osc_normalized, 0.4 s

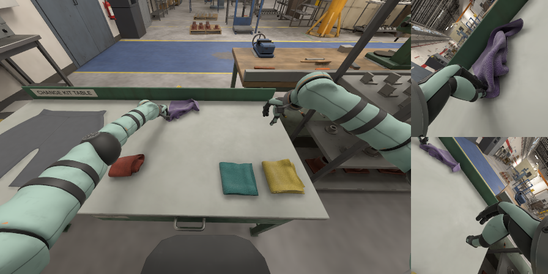R 557 -254 385, 0 0 -100, 98 17 0, 40, tips 13 13 104, 18 65 105, 4 66 105. L 757 229 220, 21 -2 -98, -97 8 -21, 0, tips 11 -36 104, 19 -43 106, 4 -35 103. Base. Head 0 42. Camera 141 -2 752, 65 0 -76, 0 -100 0

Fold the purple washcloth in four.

[0.000, 0.003, 0.001, 0.002, 0.003, 0.000, 0.01, 0.000, 0.000, 0.000, 0.000, 0.000, 0.000, 0.000, 0.000, 0.000, -0.136, 0.000, 0.169, 0.004, 0.029, 0.029, 1.00, 0.000, 0.000, 0.000, 0.000, 0.000, 0.000, 0.000, 0.000, 0.000, 0.000, 0.000, 0.000, 0.000, 0.000]
